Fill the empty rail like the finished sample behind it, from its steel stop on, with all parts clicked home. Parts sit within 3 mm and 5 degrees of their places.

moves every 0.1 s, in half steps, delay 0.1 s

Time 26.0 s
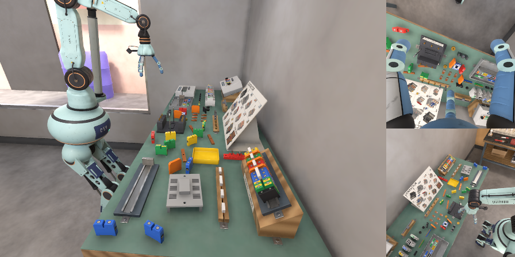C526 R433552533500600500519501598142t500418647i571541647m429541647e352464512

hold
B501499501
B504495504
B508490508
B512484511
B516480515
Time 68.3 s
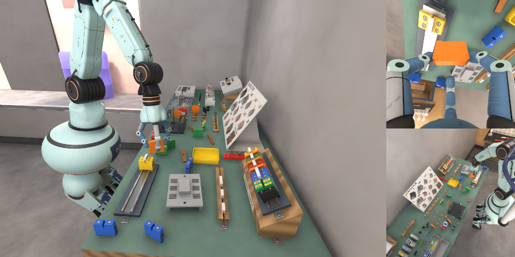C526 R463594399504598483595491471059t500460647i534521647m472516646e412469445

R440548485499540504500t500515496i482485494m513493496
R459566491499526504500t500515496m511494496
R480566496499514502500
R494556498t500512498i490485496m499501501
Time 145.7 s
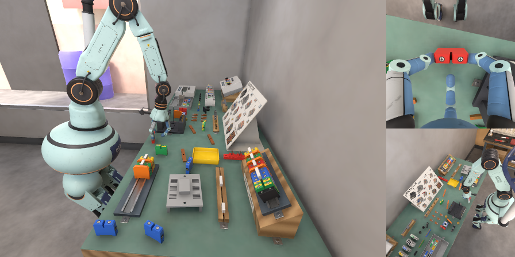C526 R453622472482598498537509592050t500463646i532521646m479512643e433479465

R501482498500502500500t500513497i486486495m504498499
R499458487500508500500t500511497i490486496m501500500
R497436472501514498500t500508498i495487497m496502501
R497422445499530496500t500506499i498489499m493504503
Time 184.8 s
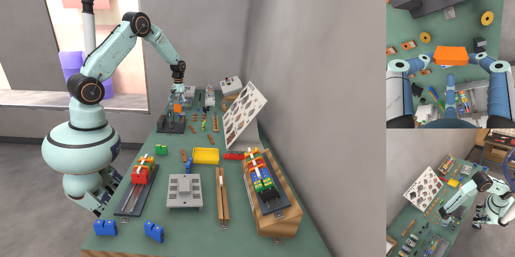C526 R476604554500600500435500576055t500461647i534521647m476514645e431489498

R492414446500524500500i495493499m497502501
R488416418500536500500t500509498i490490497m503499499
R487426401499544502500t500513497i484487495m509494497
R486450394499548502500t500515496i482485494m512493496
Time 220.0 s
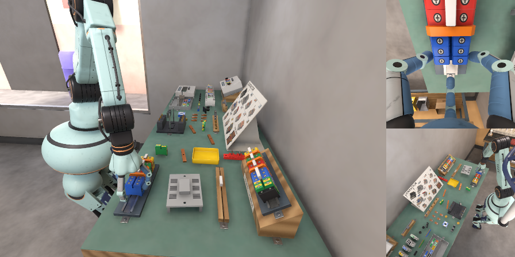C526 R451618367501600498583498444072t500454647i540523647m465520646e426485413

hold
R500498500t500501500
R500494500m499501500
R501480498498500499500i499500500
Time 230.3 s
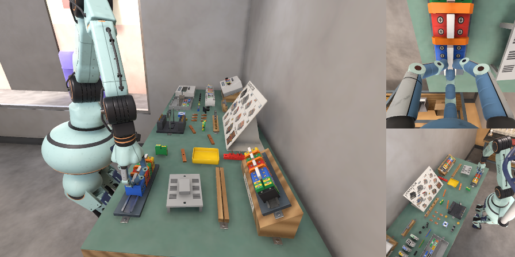C526 R452613371500600501584501446006t500488645i510505645m492504645e424482418

Rt500508496i491493494m508495495
Rt500499500i500499500m501500500
Rt500498500i502501500m498501500
Rt500496500i503502500m497502500
Ri503501500m497502500
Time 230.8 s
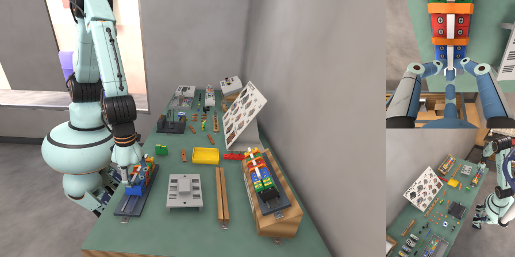C526 R452613371500600501584501446010t500486645i511507646m490505646e424482418

hold
Rt500497501
Ri503501501
R500500500
R500496500t500497501i503501501
R500490500i503501501
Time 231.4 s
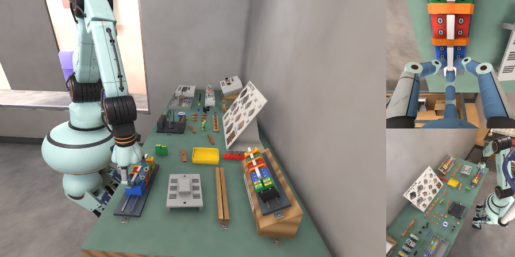C526 R452613371500600501584501446015t500483645i513508646m488507646e424482418

R499480502t500500501m497501500
R501476504498502501500m497502500
R499480510
R501488511t500499500m498502501
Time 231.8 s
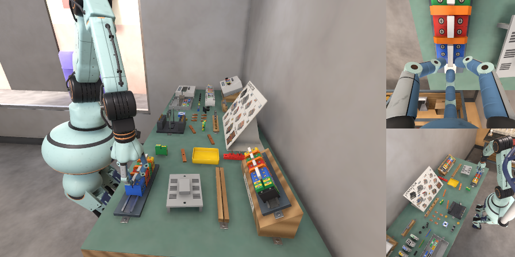C526 R452609372499600500584501445018t500482647i515508646m486508646e422479421

R500496506t500499500i501501500
R499500502
hold
Rm499500500
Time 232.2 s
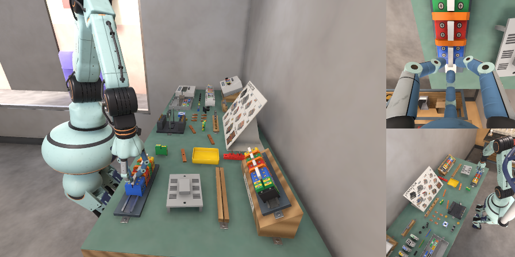C526 R452608373499600500584501445021t500482647i516509646m485509647e422479422

R499500502t500505500i496498500m504497500
R500500508
R501500513t500505500
R501500513t500505500i496498500m505498500
R500500508t500505500i496498500m505498500
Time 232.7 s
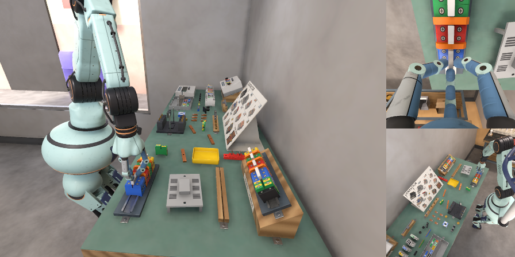C526 R452608375499600500584501445011t500487647i512507646m489506647e422478423

R499502504t500505500i496498500m505498500
R499504502t500505500i496498500m505497500
R500506500t500505500i496498500m505497500
R500510500i496498500
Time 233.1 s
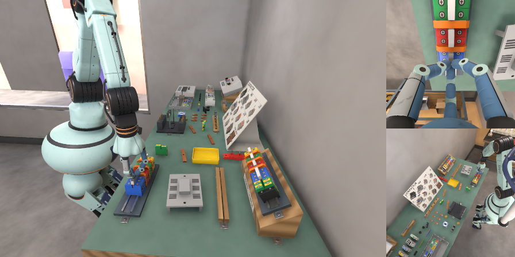C526 R452609376499600500584501445002t500492647i509505647m493505647e422478423

R500520500i495497500
R499530502t500505498i496498498m505497498
R499538502t500506497i495497497m507496497
R497540503502500501500t500514492i485493491m516492490
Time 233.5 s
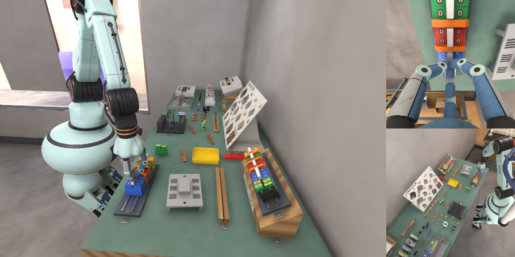C526 R452609375500600499584499445000t500492648i508503646m494502646e423479422

R497540503t500531478i467482470m534482469
Rt500542461i457477446m544475443
Rt500543458i457476441m544475439
R501536504t500542459i457476443m544475441
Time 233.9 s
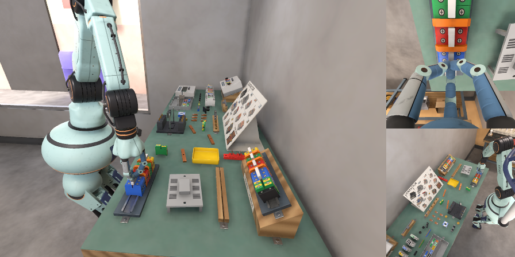C526 R451610375500600499584499445000t500494646i505502644m496503644e423479422

R503522505t500536467i461479453m540477451
R503498505t500511489i482491484m519489483
R502482509t500477501i517511502m486508501
R504474514t500456501i540525502m458524502
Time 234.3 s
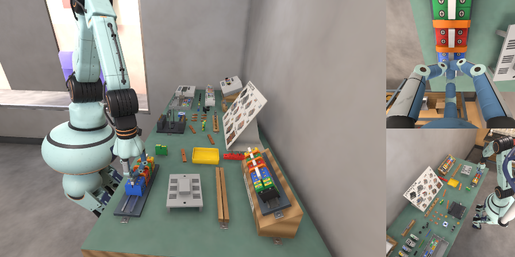C526 R452609376500600500584500445000t500492645i506501643m496502644e423479422

R505478533i539525504
R512488562500502500500t500471500
R518494584
R520498599m495503500
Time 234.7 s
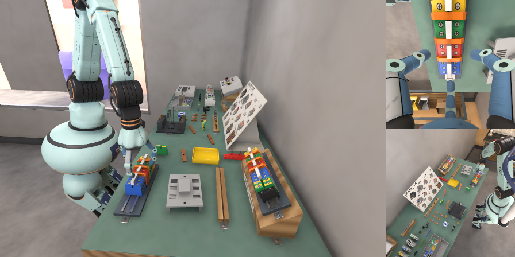C526 R454605388500600499583500445086t500449647i544525647m456525646e420474432

R521500604t500498500
R521500608502502499500
R521500608
R521500608
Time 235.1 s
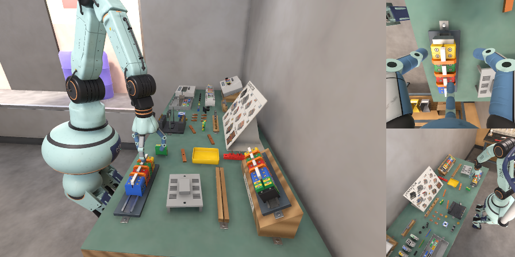C526 R459605411500600499583500444090t500447647i546526647m454526647e418471442

R519506601502502501500
R518514592
R515518573
R511518543
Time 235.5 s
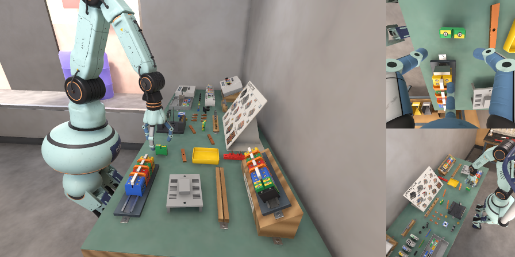C526 R463608431500600499582500443090t500447647i546526647m454526647e419471449

R505514520
R502508507
hold
hold
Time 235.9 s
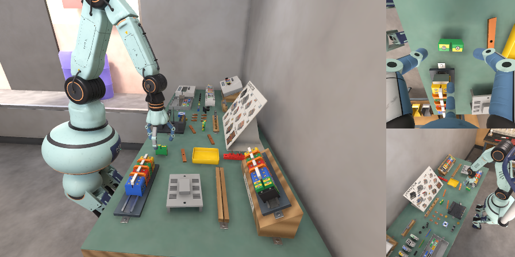C526 R463609433500600500582500443090t500447647i546526647m454526647e421472449

R500518500501502498500t500506500i495497500m505497500
R499536502501504498500t500512500i490494500m510494500
R500546500t500512500i490494500m510494500
R500546500500502500500t500512500i490494500m510494500
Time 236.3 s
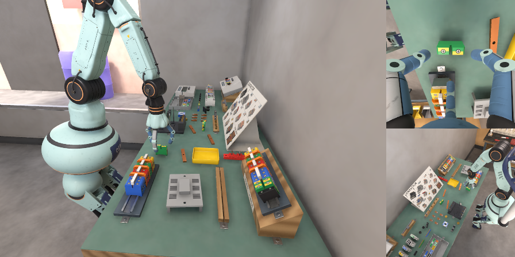C526 R463616433500600500581500442072t500457647i538522647m461522647e427475447

R500536500t500503499i496498499m504498499
R500522500t500507499i491495498m509495498
R500510500t500511497i485491496m514492496
Rt500514497i483490495m516491495
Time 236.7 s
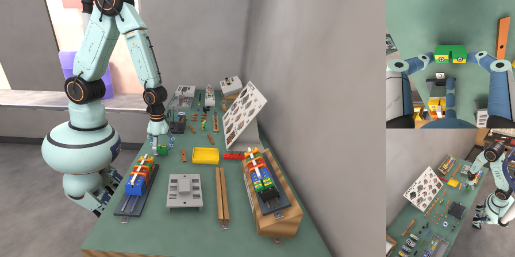C526 R463621433500600500581500441060t500461646i533520646m469518646e431477446

Ri485489496
R500502500t500515497i486485495m508495498
Rt500515496i488483495m504498499
R500500500t500513497i490484496m500500501
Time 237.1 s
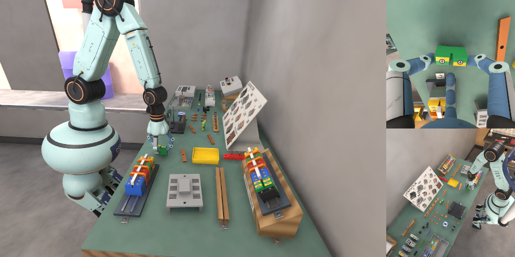C526 R463621434500600500581500441045t500464646i529522646m483509641e432478446

R500492500t500509498i495485497m495503502
R499480496t500507498i497487498m492505503
R498454485t500506499i499489499m492505503
R495430467500498500500t500505499i498492499m493504502
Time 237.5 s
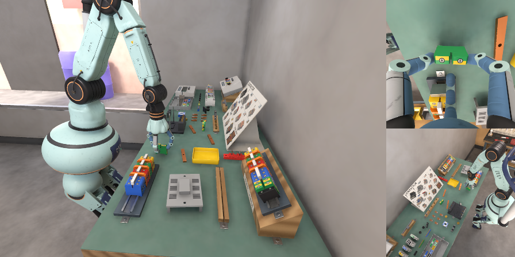C526 R463616432500600500581500441052t500462646i532520646m477513644e427475447

R489414437502496501500t500509498i493490498m499501500
R484414410502496501500t500513497i486487495m506496498
R482422395500496500500t500515496i483485494m510494496
R481442391500496500500t500515496
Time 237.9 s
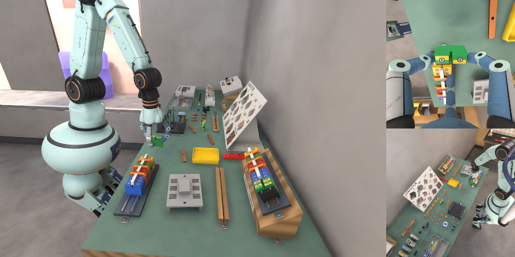C526 R460598415501600501583500444050t500463647i532520647m479512643e413469446

R482468389499496502500t500513497i487485495m503498499
R482488387499496502500t500509498i493486497m496502502
R482498387499494502500t500507498i496488498m492505503
R482502387500494500500t500506498i498491498m491505503
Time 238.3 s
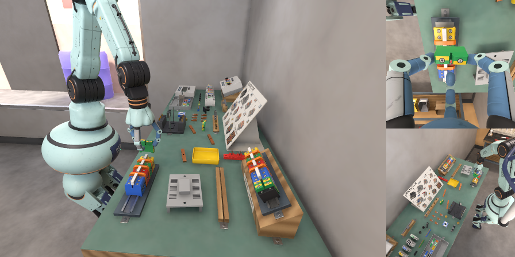C526 R456594391501600503585501447049t500463647i531520647m480511643e414471437

R481502391500496500500t500505499i498493499m493504502
R482504389499496502500t500506499i495492498m497502501
R483516404499496502500t500510498i489489497m503498499
R487530421500496500500t500515496i483486494m510494496
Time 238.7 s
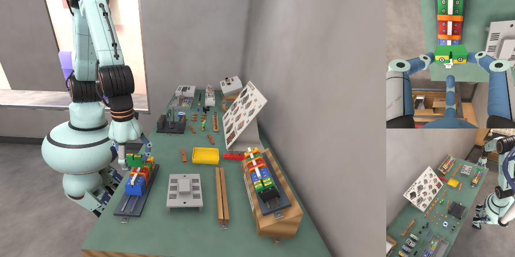C526 R452595368500600504586502449055t500463647i533520647m474515645e418476424

R493550452i483485494m510494496
R498566479t500515496
R501568496t500511497i490485496m499501501
R500562500t500509498i495487497m494504503
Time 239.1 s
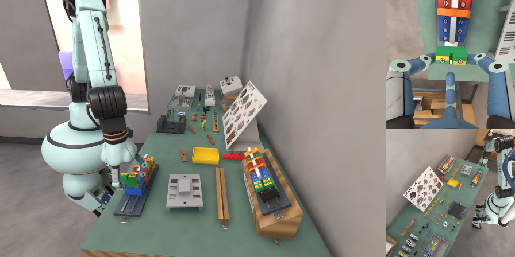C526 R451608361500600504587502450046t500463646i530521647m483509641e422483414

R500542500t500507499i497489498m492505504
R500522500t500506499i497491499m493504503
Rt500505499i497493499m494503502
R499502502t500505499i496494499m495503501
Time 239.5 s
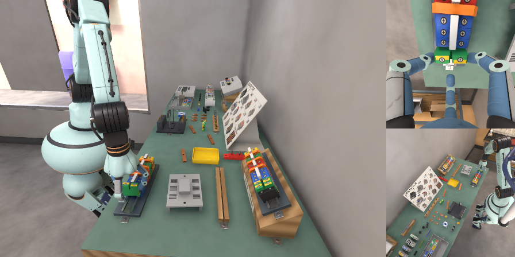C526 R451614361500600504587502450054t500463647i533520647m475514645e424485411

Rt500504499i496495499
Rt500506499i494492498m500500499
R500500500t500509498i490489497m505497499
R500506500498508499500t500514496i484486494m511494496
R498512501496514499500t500516495i482485493m512493495
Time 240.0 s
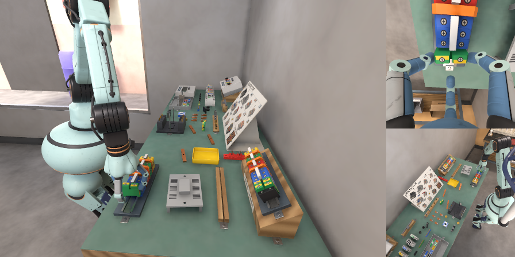C526 R451614361500600503586501450054t500463647i533520647m475515645e424486411

R499512504t500513497i486486495m506496498
R500512506t500510498i492486497m498501501
R500512506496500499500t500507498i496488498m493504503
R501510504494500500500t500506499i497490499m492505503
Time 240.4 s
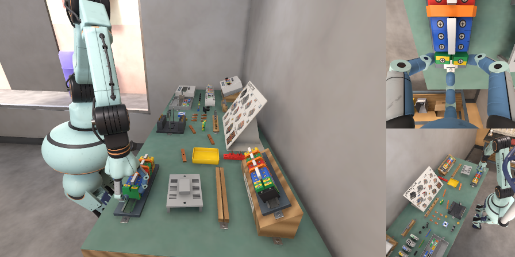C526 R451617362501600502584500445048t500463647i530521647m481510643e425486411

R501504502494500500500t500505499i497492499m493504502
Rt500505499i497493499m495503502
R500504500
Rt500508499i493490498m501499500
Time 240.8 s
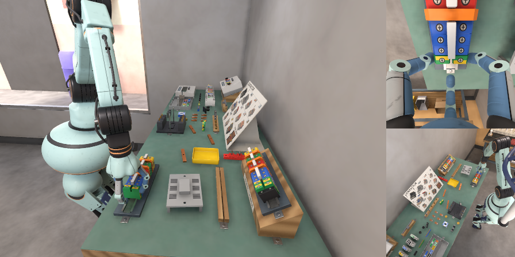C526 R451618363501600498583498445055t500463647i533521647m474515646e425486412

Rt500507499i492492498m503498499
Rt500502499i497497499m501499499
Rt500498500i501501500m498501500
Rt500496500i503501500m495503501
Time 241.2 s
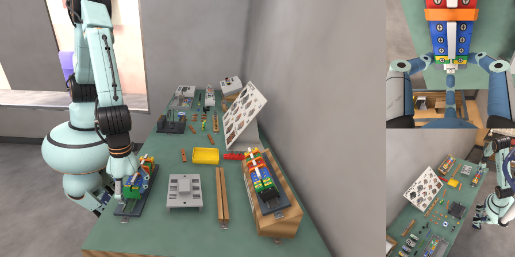C526 R451618363501600498583498445054t500462647i532521647m475514645e425486412

Rt500495500i505502500m494504501
Rt500491500i509503500m488507501
Rt500495500i506502500
Ri503500500
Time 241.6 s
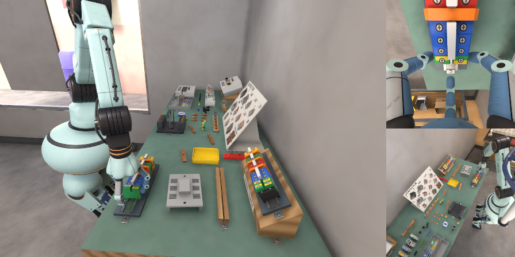C526 R451618363501600498583498445066t500457647i537523647m469518646e426486411

hold
R500498500i499499500m498501500
R500492500
R499478498501500498500
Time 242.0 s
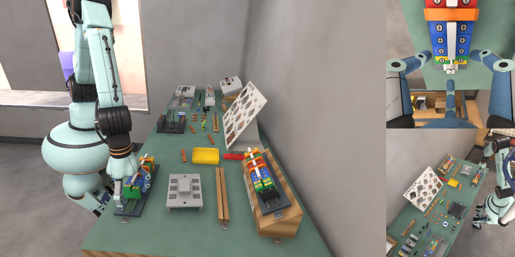C526 R451618363501600498584498445075t500454647i540523647m462522646e425485412

R501466496499500498500
R509466496497500495500
R519474497498500493500
R532486497
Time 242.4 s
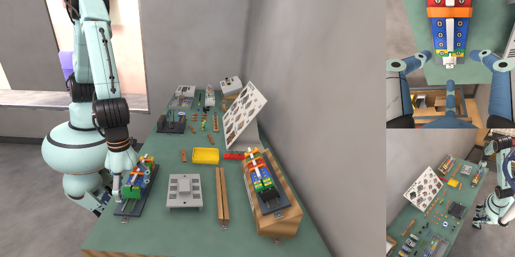C526 R452611362504600497583495445075t500454647i540523647m461522646e423482415

R538498498499500496500
R527510499
R511516499
R502522499498500499500
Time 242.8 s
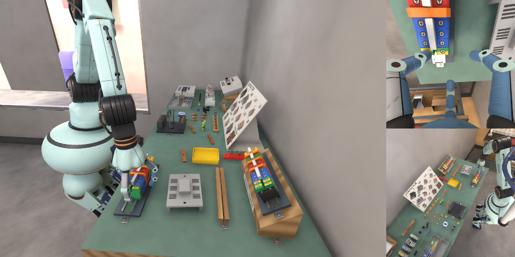C526 R458612362506600496583493445075t500454647i540523647m461522646e425484414

R500526500
R502534501
R502540499t500501501
R503538497
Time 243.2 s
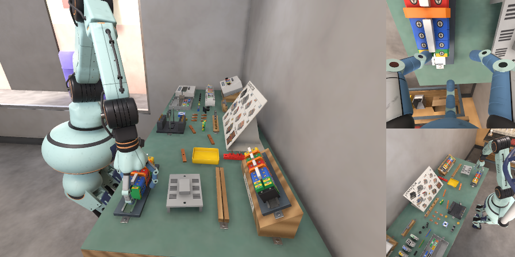C526 R458613362504600497583495445074t500456644i540523647m461522646e427485413

Rt500498503
R505536497t500497504
Rt500496505
R505530497t500489505i505503500m494503501
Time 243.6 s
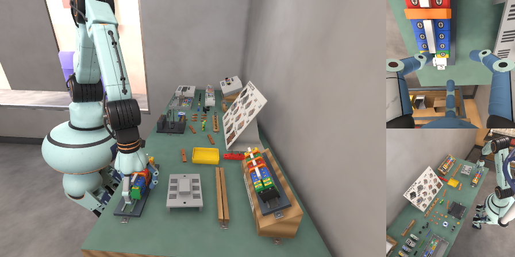C526 R458613362502600498583497444073t500457644i540523647m461522646e427486413

R505512497t500485504i506504500m493504500
R505492497t500483503
R500482500t500483502
R499474504t500490500
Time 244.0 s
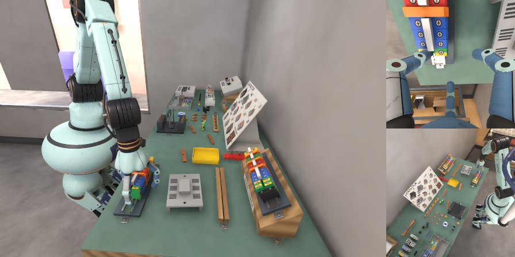C526 R459612361504600497583495445090t500445648i545526647m455526647e425484415

R504464516497504495500t500503499i501500500
R512460530501508498500t500507498
R521472558502518501500
R527490580502526501500t500503499
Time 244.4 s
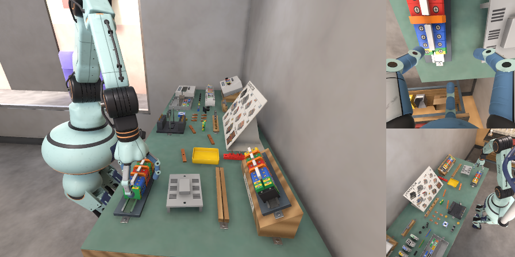C526 R460604366506600496580493441091t500445647i546526647m454526646e423479422

R535498597502530499500
R536500600504532499500
R536500602504532499500
R535502603504532501500
